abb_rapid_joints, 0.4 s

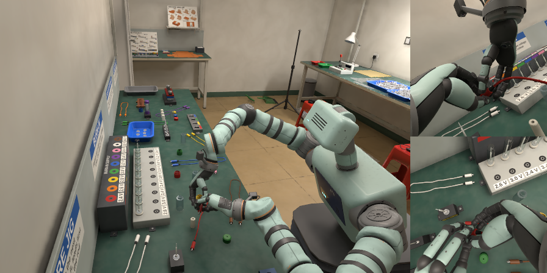R joints 130 48 -90 84 127 -71 141, 634 42 148, -12 78 -61, 60 -44 -67, 21, tips 13 23 104, 20 55 106, 5 56 105. L joints 93 66 -62 126 31 -70 120, 632 58 148, 57 -44 -69, -76 3 -65, 7, tips 13 -28 104, 21 -48 106, 5 -48 105. Torso joints 70. Base. Camera 716 742 747, -11 -89 -45, -99 10 5
T_ROB_R: MoveAbsJ [130.2,47.6,-89.8,84.0,127.4,-70.8,141.4], vmax, fine, tool0;
T_ROB_R: g_MoveTo 20.7;
T_ROB_R: Set_thumb [12.8,22.6,104.3];
T_ROB_R: Set_index [19.6,55.3,105.5];
T_ROB_R: Set_middle [5.2,56.4,105.1];
T_ROB_L: MoveAbsJ [92.8,65.7,-62.3,125.9,31.3,-70.4,119.9], vmax, fine, tool0;
T_ROB_L: g_MoveTo 6.9;
T_ROB_L: Set_thumb [12.6,-28.1,104.5];
T_ROB_L: Set_index [20.8,-47.7,105.7];
T_ROB_L: Set_middle [4.9,-47.5,105.1];
Set_torso [69.7];
Set_base [0.0,0.0,0.0];

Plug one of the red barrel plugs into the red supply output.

T_ROB_R: g_MoveTo 7.3;
T_ROB_R: Set_thumb [12.9,28.2,104.3];
T_ROB_R: Set_index [19.6,45.7,105.6];
T_ROB_R: Set_middle [5.2,48.3,105.2];
T_ROB_L: g_MoveTo 0.0;
T_ROB_L: Set_thumb [14.6,-45.4,97.9];
T_ROB_L: Set_index [18.7,-39.1,102.4];
T_ROB_L: Set_middle [4.5,-39.9,101.3];
Set_base [-0.1,0.0,0.0];
